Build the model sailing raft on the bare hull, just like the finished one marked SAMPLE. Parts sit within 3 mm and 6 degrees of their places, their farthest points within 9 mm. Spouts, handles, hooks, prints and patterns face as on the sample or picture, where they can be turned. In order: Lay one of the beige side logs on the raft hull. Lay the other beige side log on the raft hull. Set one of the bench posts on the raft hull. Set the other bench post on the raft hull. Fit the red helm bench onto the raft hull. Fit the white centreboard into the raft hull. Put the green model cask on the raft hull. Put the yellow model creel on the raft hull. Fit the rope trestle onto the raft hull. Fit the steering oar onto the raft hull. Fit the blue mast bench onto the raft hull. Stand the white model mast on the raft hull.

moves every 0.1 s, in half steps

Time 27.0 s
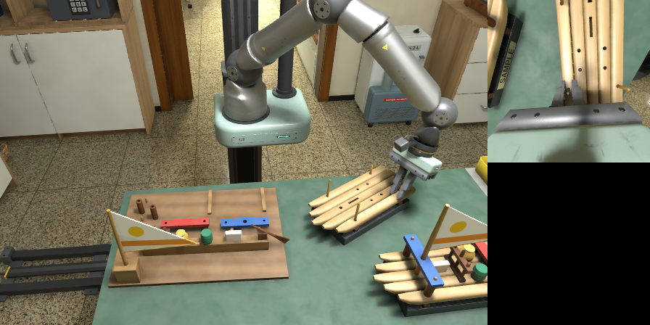C540 R589681429473595482446500584011e543573480

R500488500
R498476499
R498460501
R496452499500500500527
R479454498
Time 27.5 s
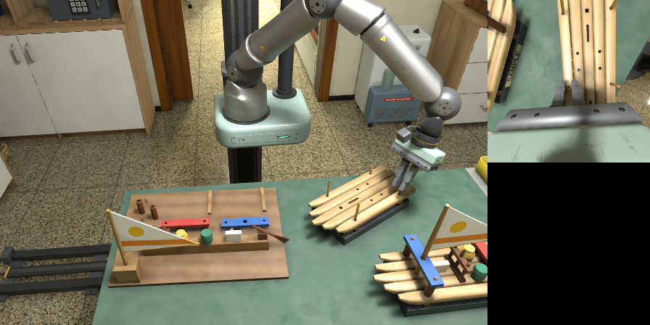C540 R588673429474595482446500584011e540570482

R454462498501498502500
R427466498500496500500
R406470497500496500500
R395474496501496502500
R393480496501494502500
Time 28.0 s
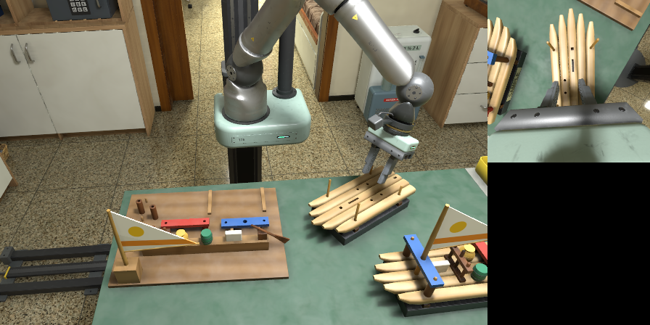C540 R567664428474595482443500582038e526558488

R392482499500494500500
R391484497500496500500
R391488497501496502500
R391492497501496502500
R391494497500496500500
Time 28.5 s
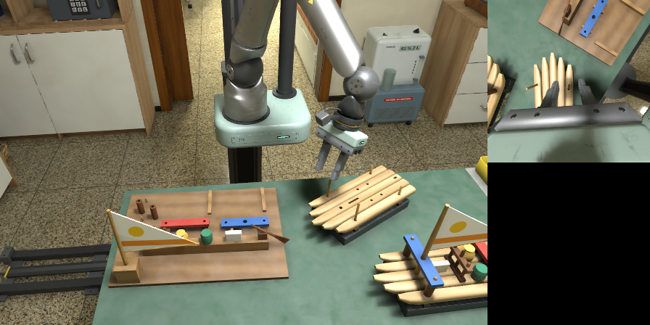C540 R537660428474595480439500579038e510549497

R391498495500494500500
R389502498499494502500
R389504498499496502500
R391506497500496500500
R391510497500496500500
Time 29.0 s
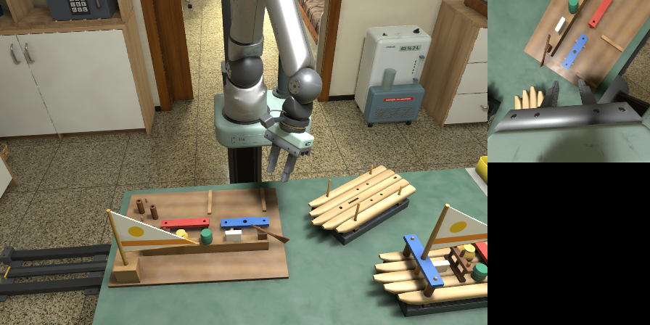C540 R507661427475595478435500576038e499545504

R391512497501496502500
R393514496501494502500
R393518496
R391520497498496501500
R391522497499494502500
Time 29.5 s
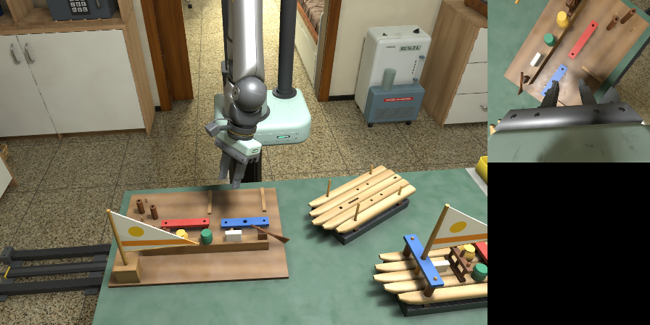C540 R476665427476594477432500573038e492545503

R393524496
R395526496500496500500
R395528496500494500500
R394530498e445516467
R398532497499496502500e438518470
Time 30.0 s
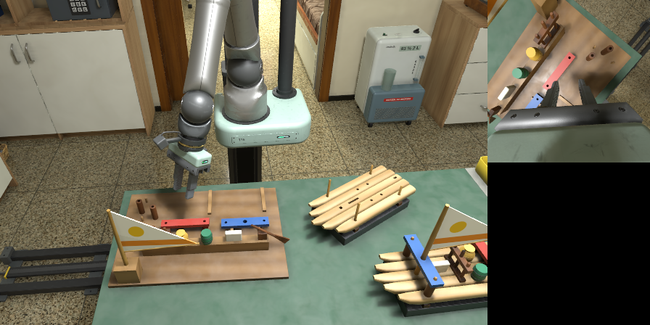C540 R447673426477594476428500570038e481548495

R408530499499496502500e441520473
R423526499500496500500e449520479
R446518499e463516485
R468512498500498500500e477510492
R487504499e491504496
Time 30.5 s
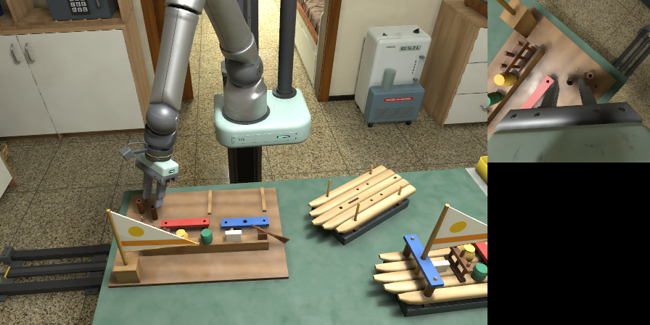C540 R429679426477594475426500567038e468553490

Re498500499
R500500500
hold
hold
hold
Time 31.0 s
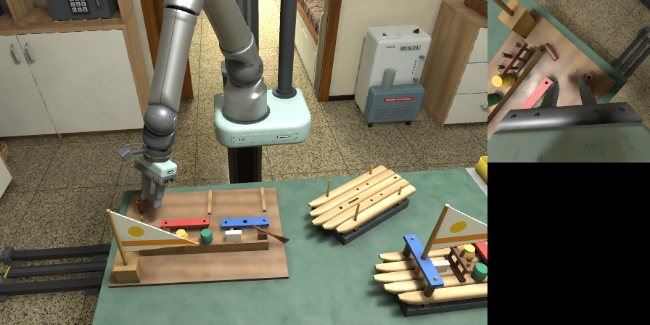C540 R428679426477594475426500567038e468553489

hold
R500498500
R498492501500498500500
R498486501500494500500
R494484502500488500500
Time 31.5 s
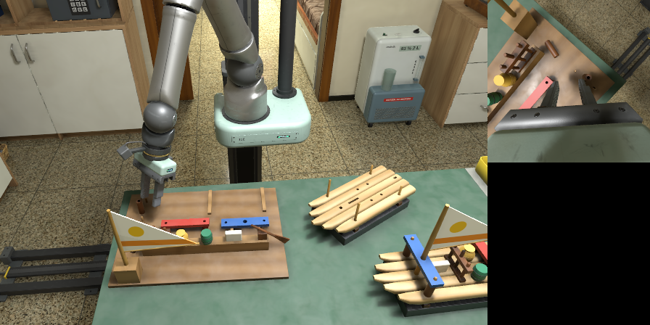C540 R428678426478594475425500566038e467552491

R492488502500482500500
R488492501500474500500
R486494502500468500500
R485496504498466501500
R487498504498466501500
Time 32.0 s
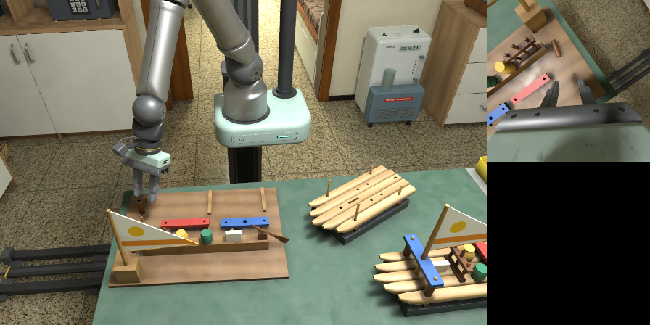C540 R425675426485594469411500545038e458552499

R487500504500464500500
R484500502500464500500
R485500504500466500500
R487502504500468500500
R490508503500472500500
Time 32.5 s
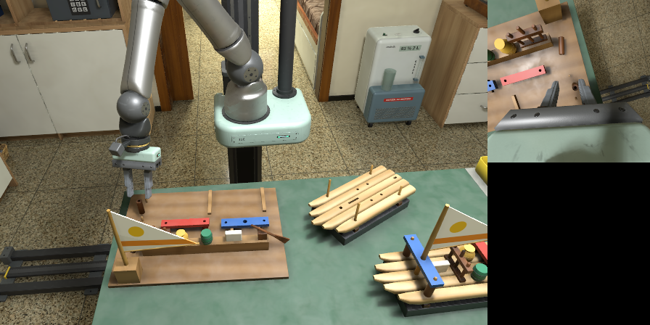C540 R421675427494594466401500516038e445556507

R492514502500478500500
R494518502500486500500
R496518501
R500510500500498500500
hold
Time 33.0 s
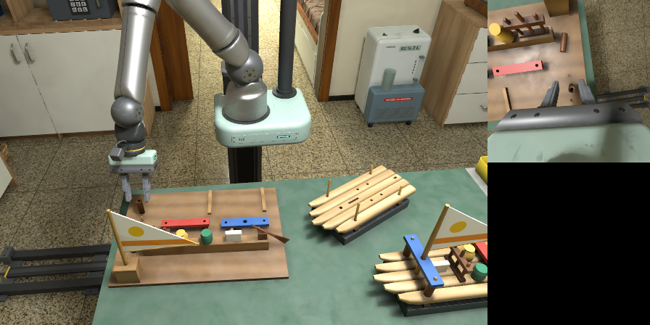C540 R420679428499594466400500501038e439559508

hold
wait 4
R499494502500502500500
R499490502500506500500
R498492507500512500500
R494498510500518500500
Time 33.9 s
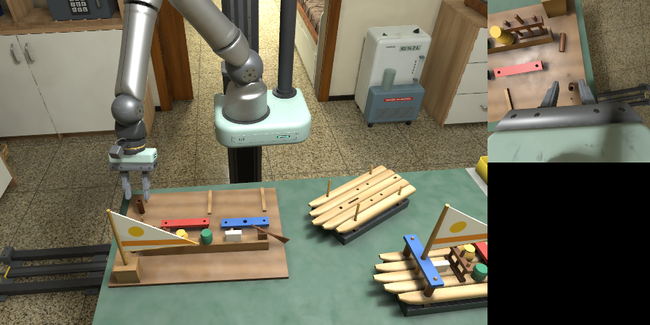C540 R419678429498594466400500506038e441558508

R495504512500522500500
R495508512500524500500
R494508510500518500500
R496506507500510500500
hold
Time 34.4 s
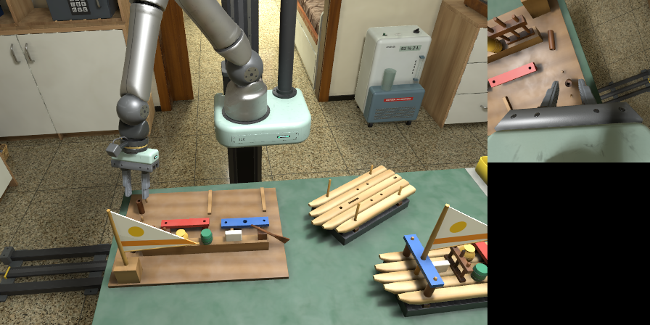C540 R418679431492594467403500523038e446556506

hold
hold
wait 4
R502510499500502500500
R502522499
R502534499
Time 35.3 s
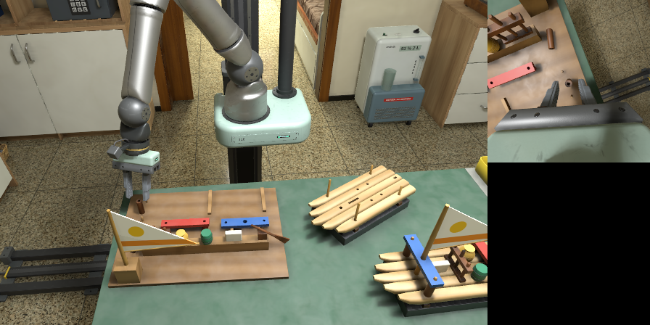C540 R418682431491594467403500524038e445556504

R500542500
R500536500
R500522500
R500510500
hold
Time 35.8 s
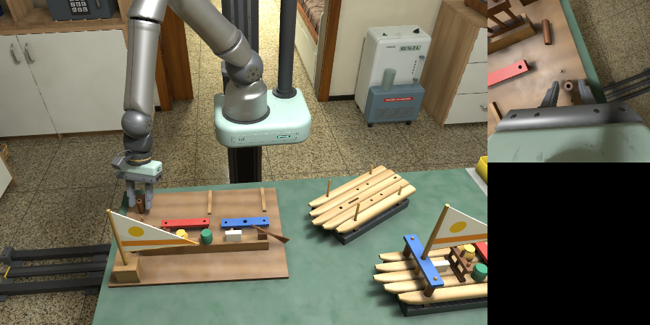C540 R418689431492594467403500524038e443560499

R500500500
R500498500502500499468
hold
hold
hold
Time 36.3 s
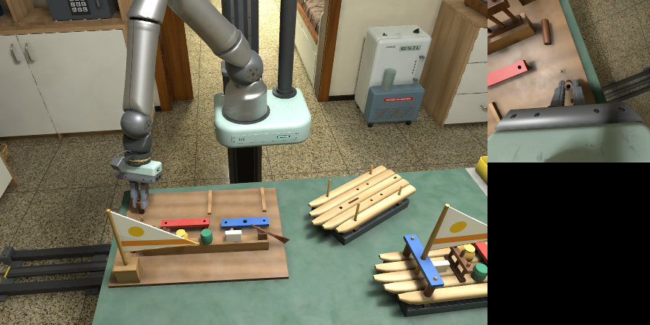C540 R418689431492594468403500524014e443560499

hold
hold
R500490500
R502478501
R509470502500498500500
R520468498498496501500
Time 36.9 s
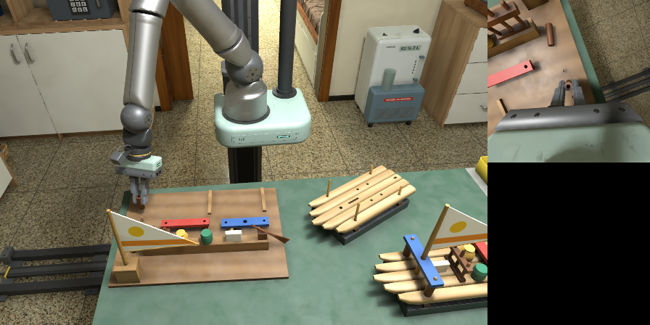C540 R420684431492594467403500523014e445558501

R543470498500492500500
R566472500499490498500
R587474499499486498500
R599476499500482500500
R606476500500482500500
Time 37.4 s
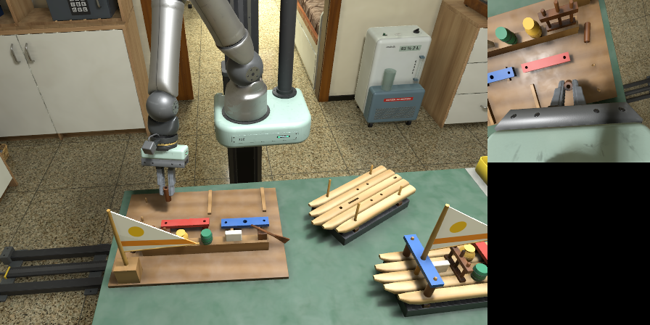C540 R441677431496594466401500511014e456551505

R606478500500482500500
R606478500500482500500
R606478500499482498500
R606478500501482498500
R605478498502482499500e541490512
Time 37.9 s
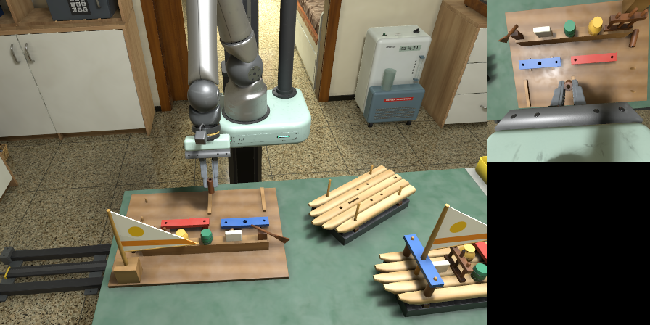C540 R468671431502594466400500496014e471546508

R606478500500482500500e539490514
R606478500499482498500
R605478498499482498500
R606478500500482500500
R606478500500482500500
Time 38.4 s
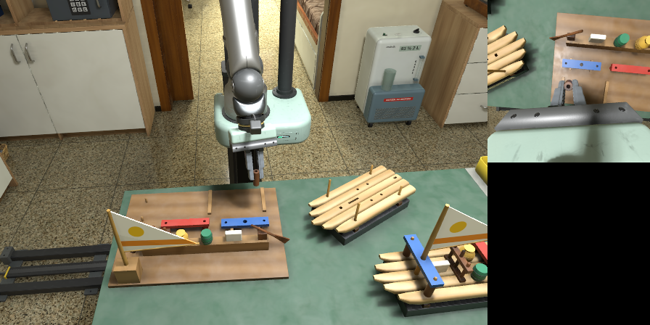C540 R500664431507594467403500477014e482543511

R605478498499482498500
R604478500499482498500
R604478502500482500500
R606478500500482500500
R603482498499484498500
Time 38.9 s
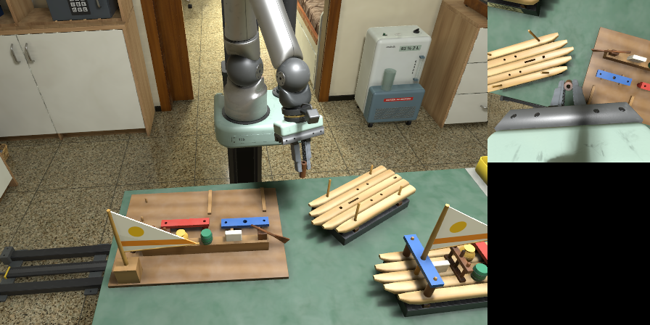C540 R529658430513594468408500461014e488543510

R591490500499484498500
R577498499500486500500
R549508499500492500500
R527514501499496498500
hold
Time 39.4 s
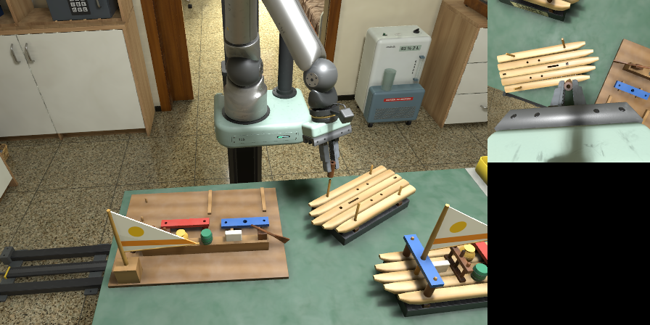C540 R544659430517594470412500453014e490545502

R502504499
hold
R500500500
hold
hold
hold
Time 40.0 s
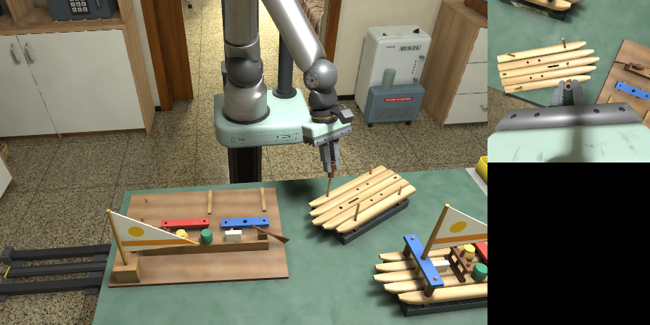C540 R544659430517594469412500453014e490545501

R500502500501500502500
R499506498
R499508498
R498510499
R498512501e494506485
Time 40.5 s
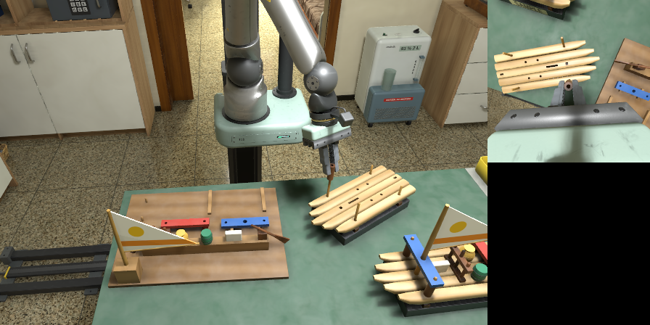C540 R544661430516594470412500453014e490546500

R500510500502500501500e494506485
R500510500
R501512502500500500500
R498512501
R498512501
